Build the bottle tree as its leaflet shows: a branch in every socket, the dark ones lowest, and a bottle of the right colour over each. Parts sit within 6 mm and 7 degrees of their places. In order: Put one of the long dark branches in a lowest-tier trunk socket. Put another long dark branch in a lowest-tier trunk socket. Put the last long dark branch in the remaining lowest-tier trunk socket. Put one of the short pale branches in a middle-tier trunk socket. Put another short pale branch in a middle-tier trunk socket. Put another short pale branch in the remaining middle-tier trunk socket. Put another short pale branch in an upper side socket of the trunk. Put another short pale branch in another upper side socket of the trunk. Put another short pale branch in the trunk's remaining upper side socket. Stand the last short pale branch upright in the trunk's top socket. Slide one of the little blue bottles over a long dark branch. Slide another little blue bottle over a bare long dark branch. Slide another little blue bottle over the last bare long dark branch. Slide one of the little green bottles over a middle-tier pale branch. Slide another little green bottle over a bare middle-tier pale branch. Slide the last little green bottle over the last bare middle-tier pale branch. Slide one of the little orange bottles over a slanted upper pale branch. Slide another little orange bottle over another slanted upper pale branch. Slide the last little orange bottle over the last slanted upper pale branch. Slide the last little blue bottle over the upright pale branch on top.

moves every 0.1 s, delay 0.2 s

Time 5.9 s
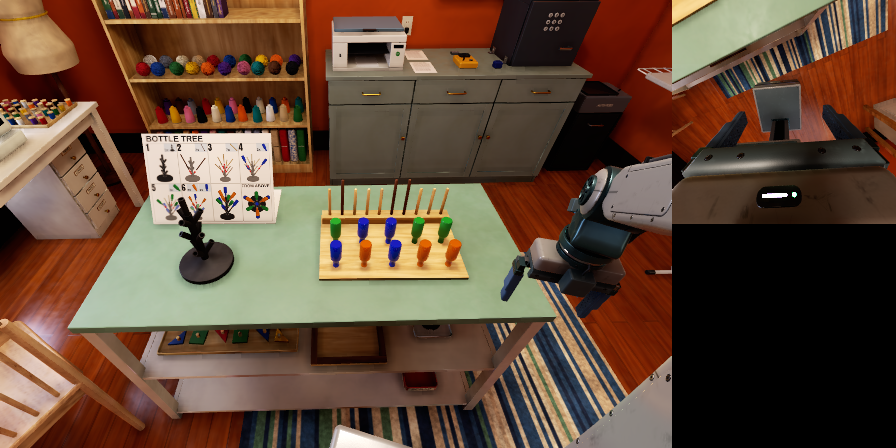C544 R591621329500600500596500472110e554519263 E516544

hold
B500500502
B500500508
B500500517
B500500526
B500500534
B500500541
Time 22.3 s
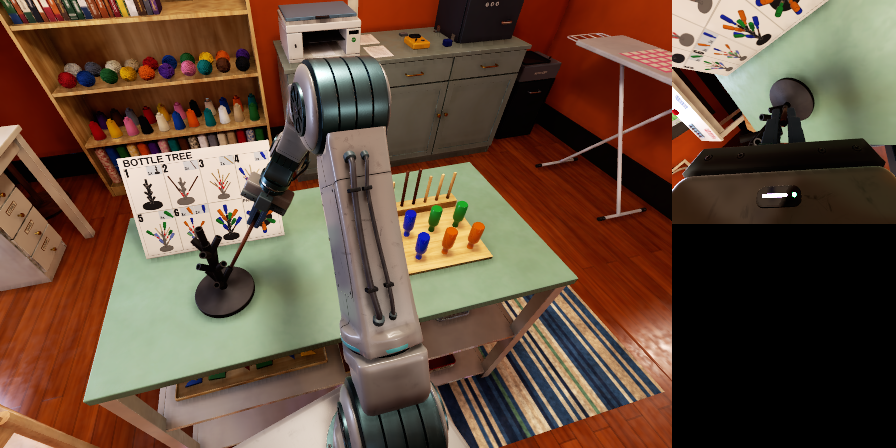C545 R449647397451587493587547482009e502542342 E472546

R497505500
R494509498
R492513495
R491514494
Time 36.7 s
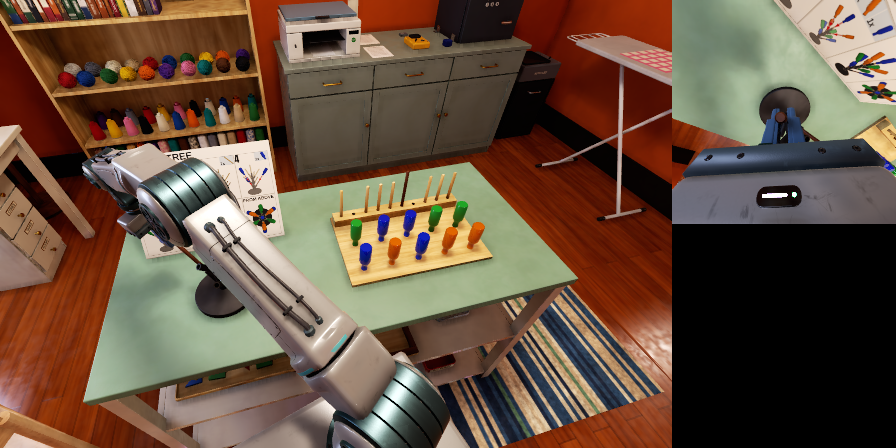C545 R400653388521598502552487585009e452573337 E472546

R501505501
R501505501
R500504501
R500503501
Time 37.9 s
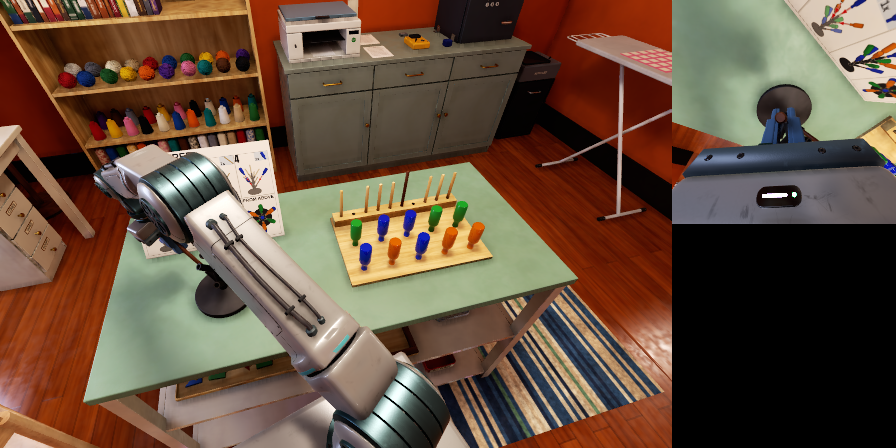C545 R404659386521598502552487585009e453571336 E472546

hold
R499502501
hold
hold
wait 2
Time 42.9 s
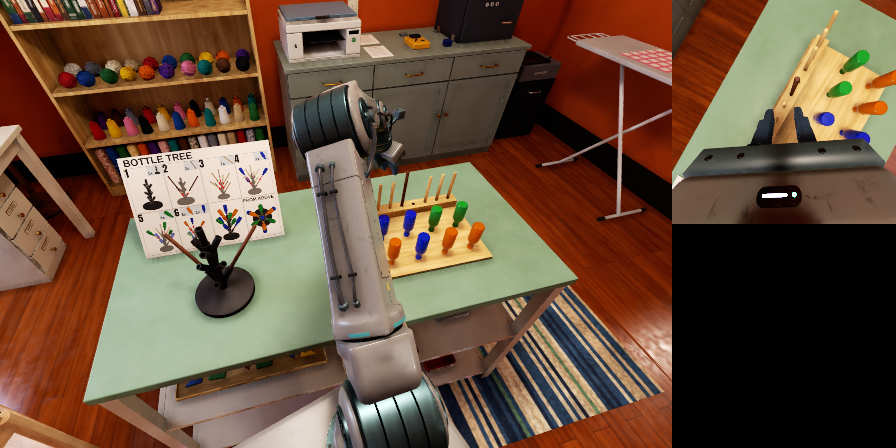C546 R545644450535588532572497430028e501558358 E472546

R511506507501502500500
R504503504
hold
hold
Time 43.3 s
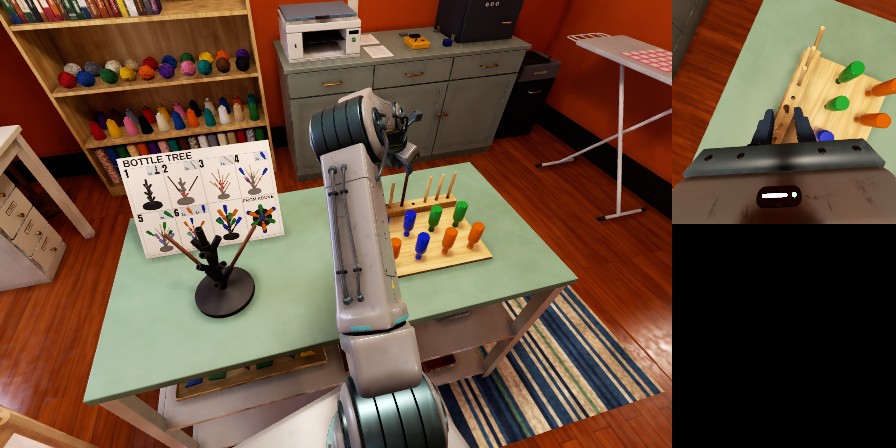C545 R555647455536587532566500425028e506564362 E472546

R500502501
R502508502
R506520504501500500500
R508528506
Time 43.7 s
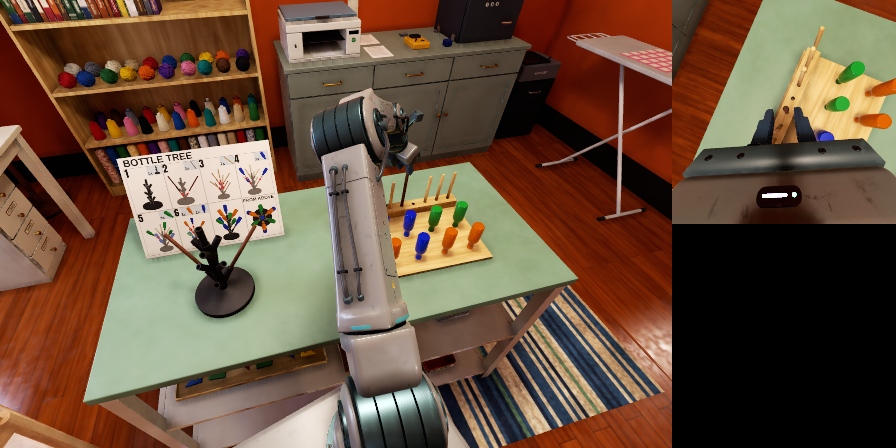C545 R555647455537587532566500425028e506564362 E472546

R508529506
R505523506
R502516504
R500509503501500499472
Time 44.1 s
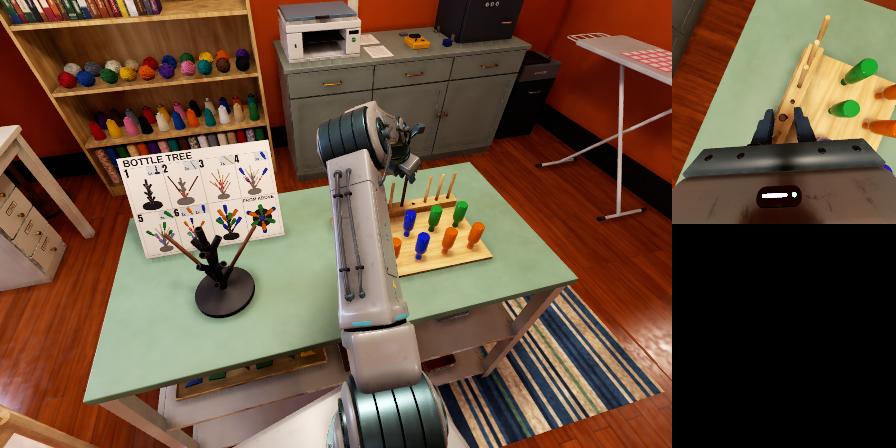C545 R558658456537587533566501424028e508569366 E472546

R500505502
R500503502500500500500
hold
hold
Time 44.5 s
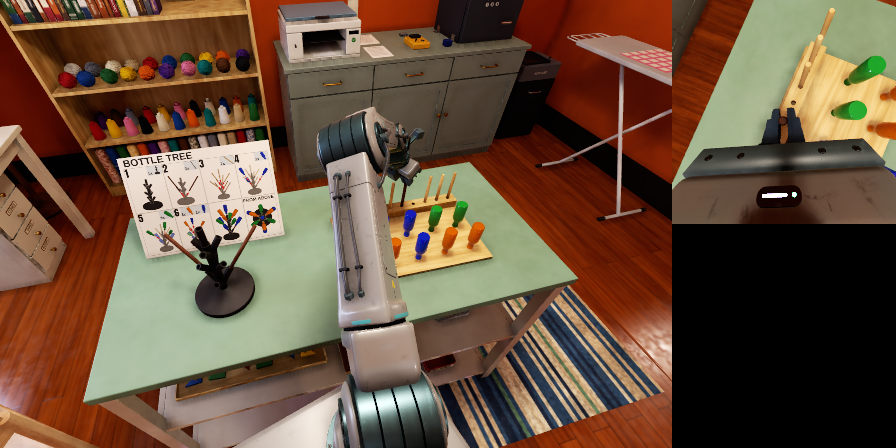C545 R559660457537587533566501424009e508572367 E472546

hold
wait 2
R499493501
R500482501
R500469502
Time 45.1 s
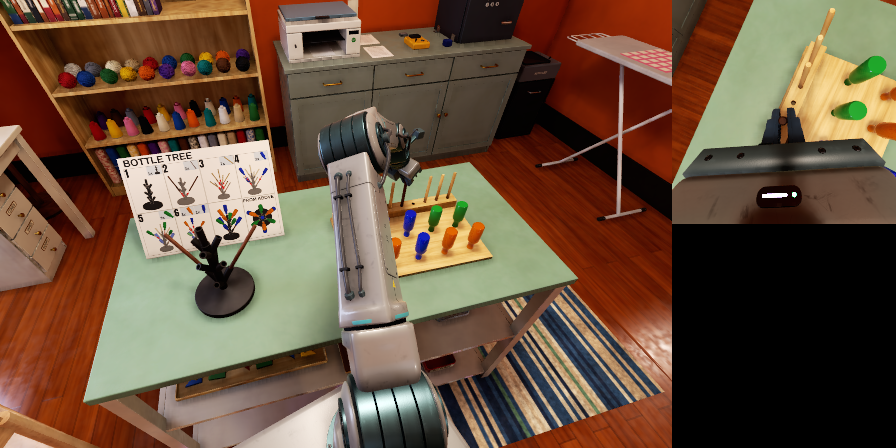C545 R559661457537587533566501425009e508572367 E472546

R499464501
R493462492
R487464482
R478468473500501500500
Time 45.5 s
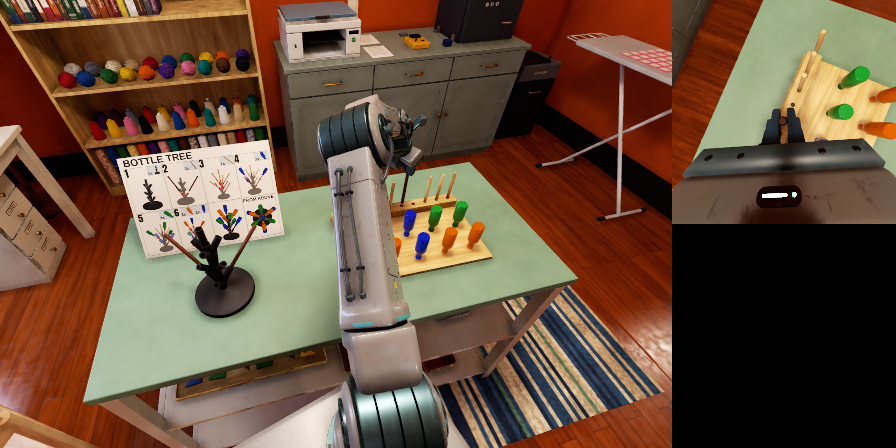C545 R558649457537587533566501425009e509566364 E472546

R470475466501502501500
R465482463502504502500
R462488462503507503500
R461493462504509503500
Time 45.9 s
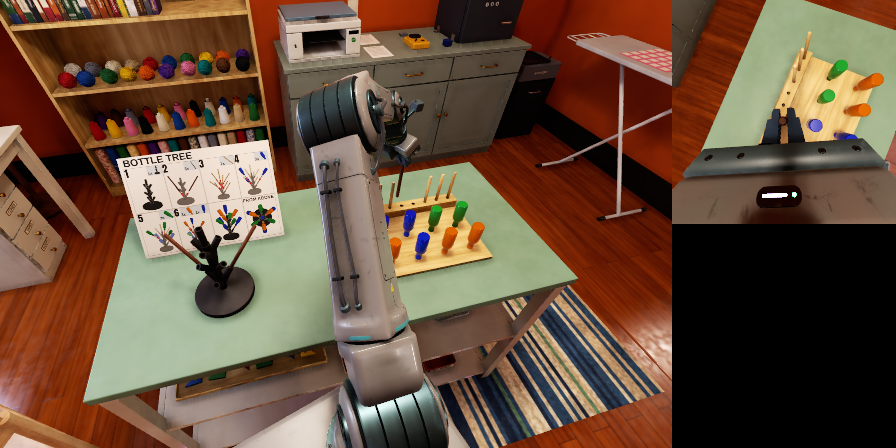C546 R550635445537587534565503424009e501552352 E472546

R460497462505511504500
R459499463506511505500
R459501464506511505500
R458503464505511504500
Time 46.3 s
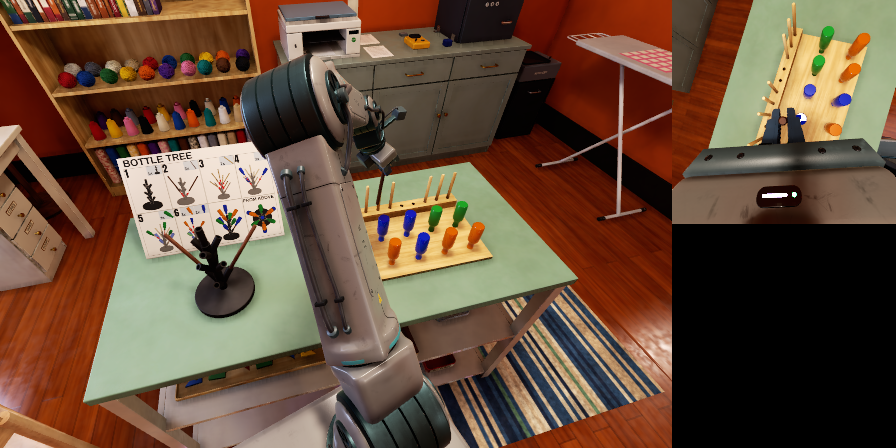C545 R534630428536586536555511417009e489541336 E472546

R458504464505511504500
R458505465506511505500
R458506465506511505500
R458507466506511505500
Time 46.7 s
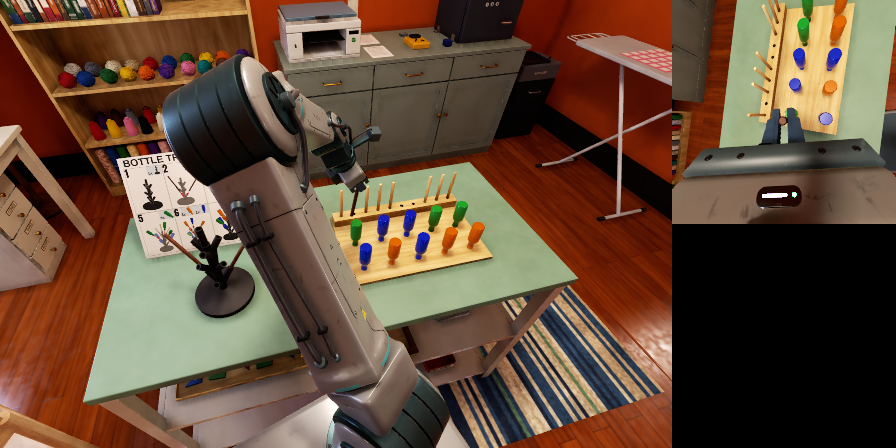C545 R516631412536586537540522411009e477537320 E472546

R457508466506511504500
R457508466506511504500
R457509466506511505500
R457509467506511505500
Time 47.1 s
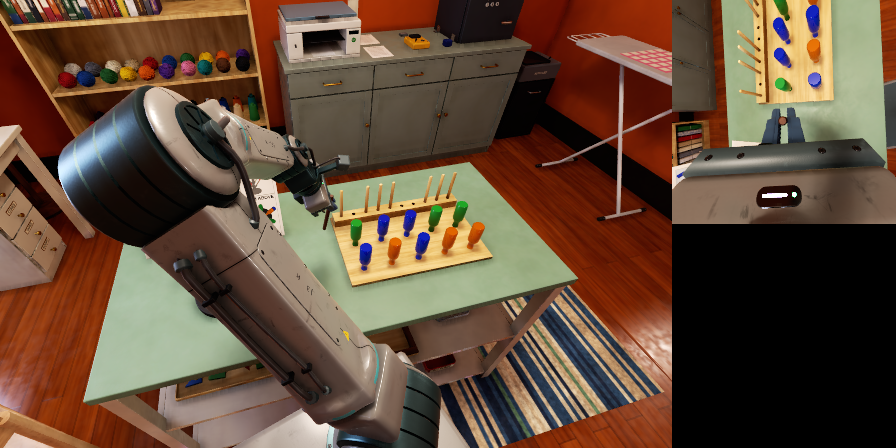C545 R498633396536585539523533408009e466537304 E472546

R457509467506510504500
R456509467506510504500
R456509467506511505500
R457509467505511505500
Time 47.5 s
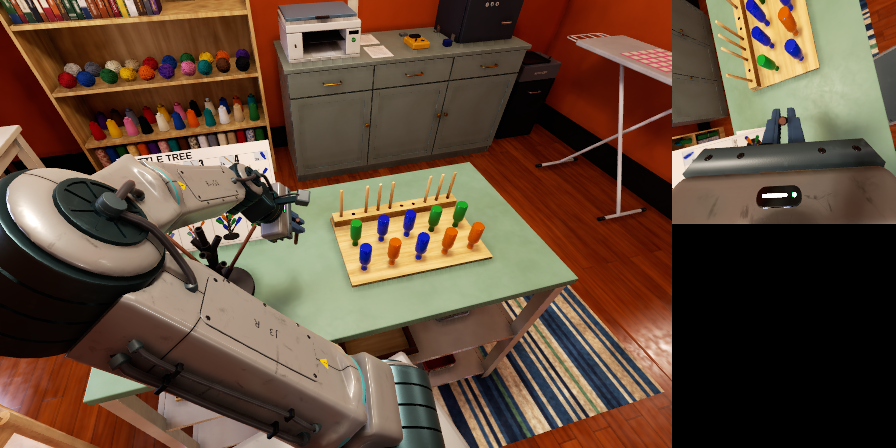C545 R480637381537583541506542409009e455543285 E472546

R457509467505510505500
R456509467506510505500
R455508467506511505500
R455507467506511505500
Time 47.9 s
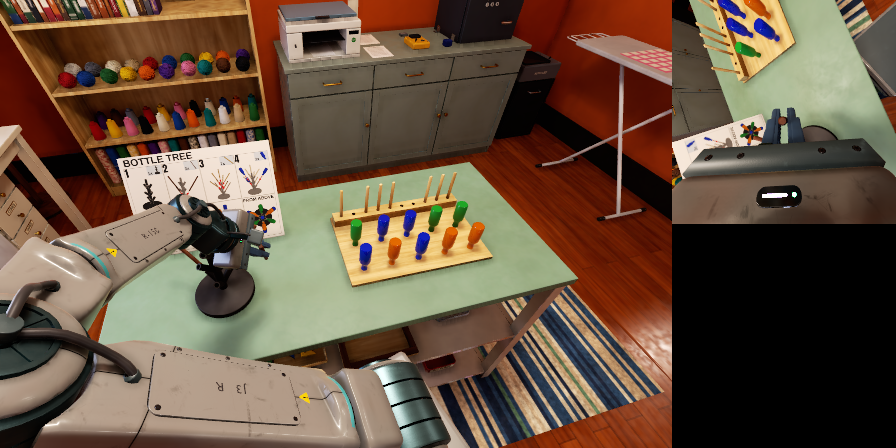C545 R462640366538582542488549414009e447552267 E472546

R457507467505510505500
R461506471504508504500
R467505477503506502500
R475506485502503501500
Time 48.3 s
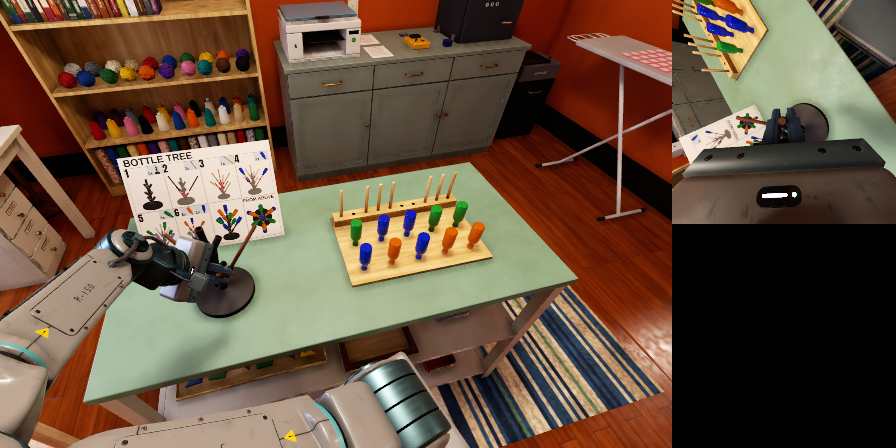C545 R443642351539581544471556422009e443563251 E472546

R483506492501502501500
R491505497
hold
hold
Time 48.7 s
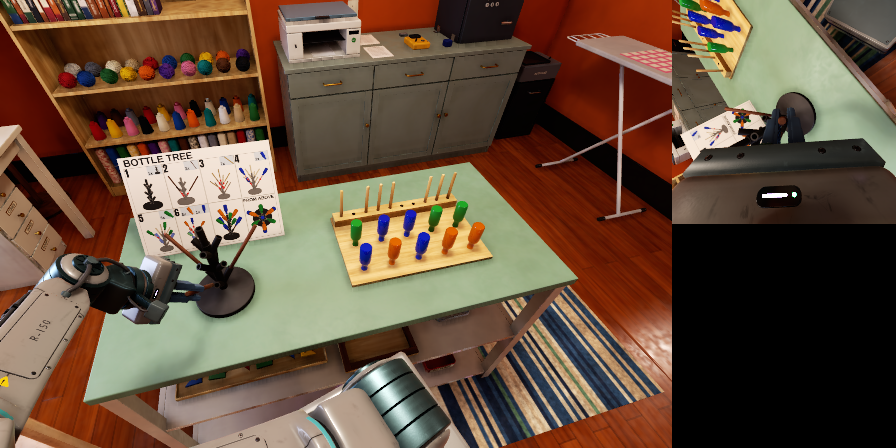C545 R432644344540580544465558426009e442570245 E472546

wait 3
R500501502
hold
R500501501
hold
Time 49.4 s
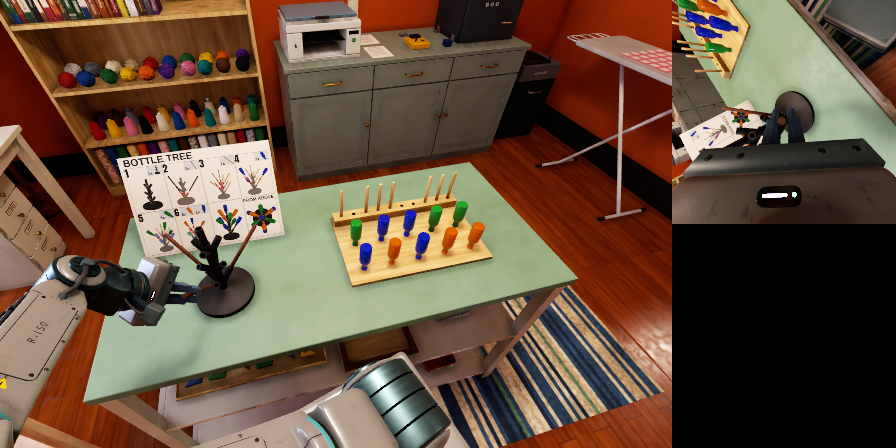C545 R431644343540581544464558426009e441570245 E472546

hold
R502505504499500500507
R505508506
R504510508
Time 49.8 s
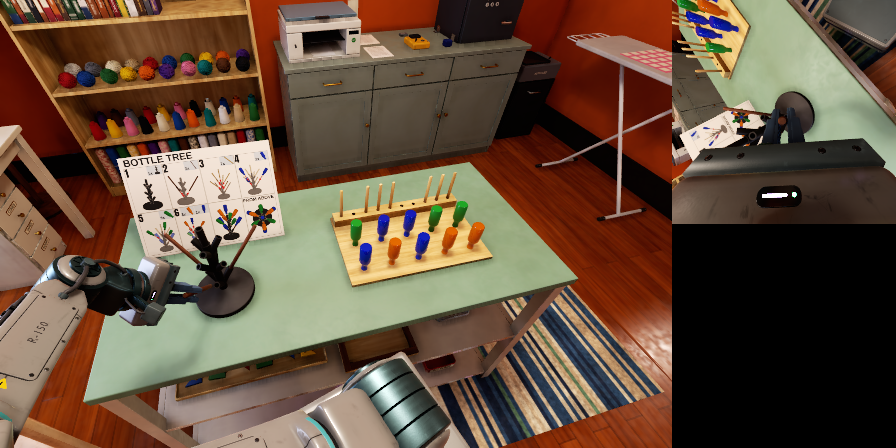C545 R431644343540581544464558426009e442570245 E472546

R500510508500499500500
R498509508
R499507506
R499505504
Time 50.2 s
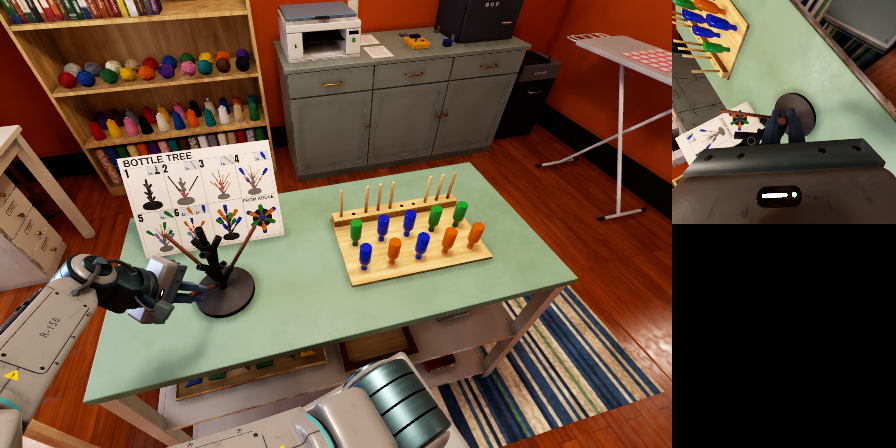C545 R433647346539581544465557426009e440571247 E472546

hold
hold
R500501501
hold
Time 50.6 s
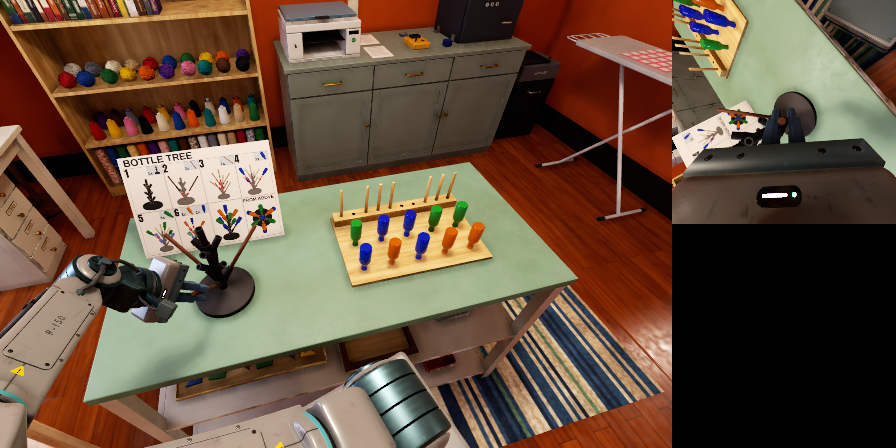C545 R433649347539581544465557426009e439572249 E472546

R499502502
R498504504
R498505504
R499504503
R499503503
R499503503
